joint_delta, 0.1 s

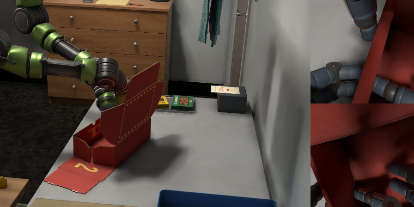R joints -16 3 79 39 -49 117, 521 -28 829, 13 9 -99, -49 -86 -14, 66, tips 0 -42 141, 12 41 143, -12 41 143. L joints -25 -4 77 44 -36 69, 502 14 796, 59 0 -81, -6 -100 -4, 6, tips 0 13 130, 12 -9 130, -12 -11 132. Torso joints 753. Camera 769 -1384 1486, -11 92 -38, 99 14 3

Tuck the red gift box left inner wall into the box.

R501502499493491511485t500513498i500501500m500500500 L504500498503499496494t500488494i500506496m500507497
